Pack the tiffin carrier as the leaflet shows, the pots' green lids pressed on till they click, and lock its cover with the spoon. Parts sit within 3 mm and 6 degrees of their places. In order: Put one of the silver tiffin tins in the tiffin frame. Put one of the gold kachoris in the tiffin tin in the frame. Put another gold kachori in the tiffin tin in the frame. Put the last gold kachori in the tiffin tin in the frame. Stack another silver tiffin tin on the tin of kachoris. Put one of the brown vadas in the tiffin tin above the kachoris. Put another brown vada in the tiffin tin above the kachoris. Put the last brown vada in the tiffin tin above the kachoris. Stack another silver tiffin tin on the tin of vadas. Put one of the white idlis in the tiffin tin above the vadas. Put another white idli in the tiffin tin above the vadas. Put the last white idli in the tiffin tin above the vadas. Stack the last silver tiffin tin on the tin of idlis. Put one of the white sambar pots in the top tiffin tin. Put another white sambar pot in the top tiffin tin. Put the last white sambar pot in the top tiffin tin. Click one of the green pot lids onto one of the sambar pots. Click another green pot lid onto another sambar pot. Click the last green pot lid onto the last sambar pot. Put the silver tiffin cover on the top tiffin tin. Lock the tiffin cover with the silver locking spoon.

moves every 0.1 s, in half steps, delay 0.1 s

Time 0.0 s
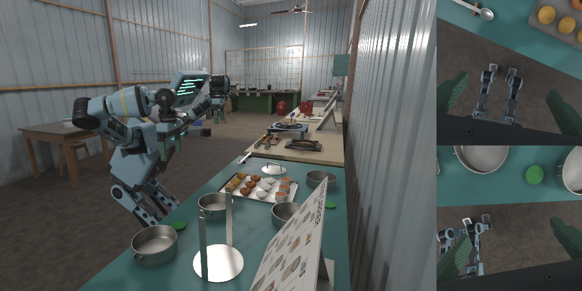C516 R454573463500600499473499404110e378532469 L499563574500600500473500404110e499533647

hold
R500494500 L500494500e505506496
R500482500e499498492 L499482502e513510490
R499468502e500490487 L497470500e515504486
R498458499e500476490 L498456499e510494483
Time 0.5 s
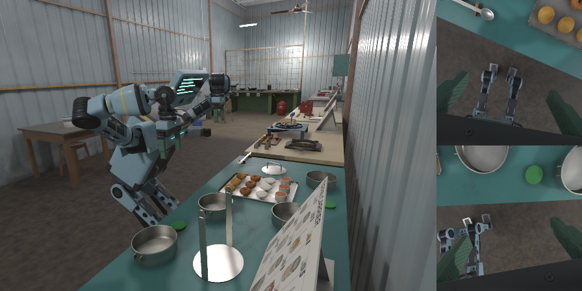C516 R454570464500600499473499404110e378531468 L499560574500600500473500404110e501534646

R498446499498500499500e501466496 L500446500500500497500e504484481
R500452500e500464497 L500452500e500478487
R499456502e501464498 L500458500500500500500e498470493
R500460500e501464498 L500460500e494464498
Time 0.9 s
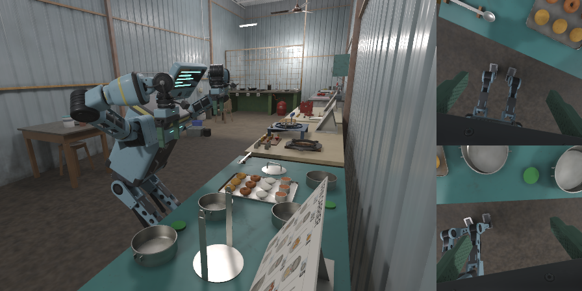C516 R454560464501600499473499404110e378525467 L498549574501600500473500404110e502531643

R500462500e501464498 L500462500e493462500
R500462500e501464498 L500462500e493462500
R500462500e500462500 L500464500e494462501
R502464501e501462498 L500464500e493462500
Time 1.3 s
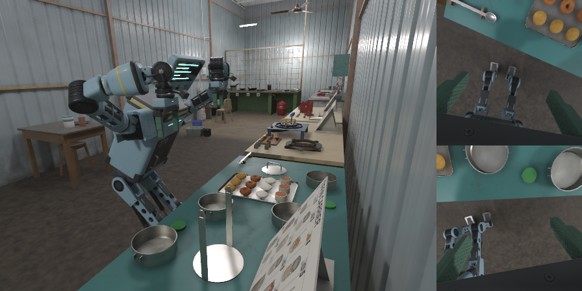C516 R454551463501600499473499404110e378517466 L498540574501600500473500404110e500523642

R503470500e502464497 L501470498e494466501
R501482498502500501500e502472494 L503484500e498474503
R501496498 L503498500500500503500
hold
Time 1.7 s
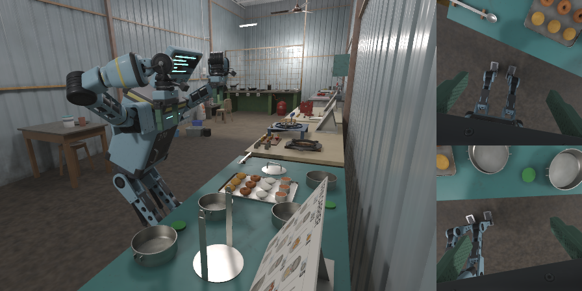C516 R454545463500600499473499404110e378509466 L499535574501600500473500404110e499516643

R500502500
hold
hold
L510502520e500492523
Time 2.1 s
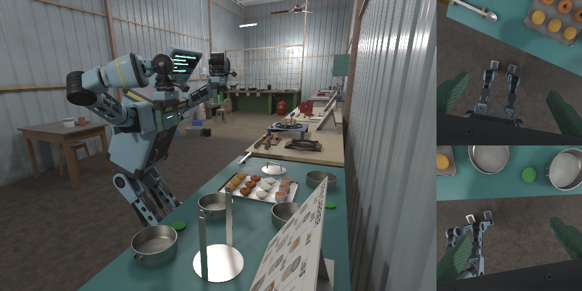C516 R454546463500600499473500404110e378509466 L499535574500600500473500404110e500516643

L522506541e500486550
L534506565e497480575
L543508579e489474589
L547510587e483476592
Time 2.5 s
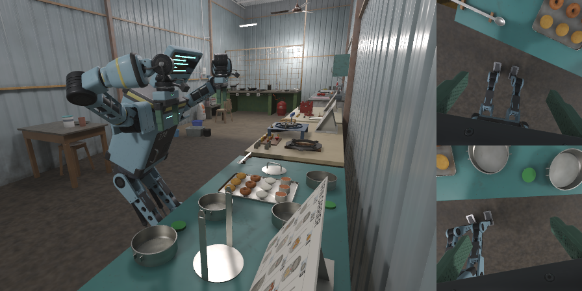C516 R454546463500600499473500404110e378509466 L505537584500600500473500404110e500513653

L546512589e489494584
L547512587e497514575
L547512587501500498500e496520569
L547512587e486508569
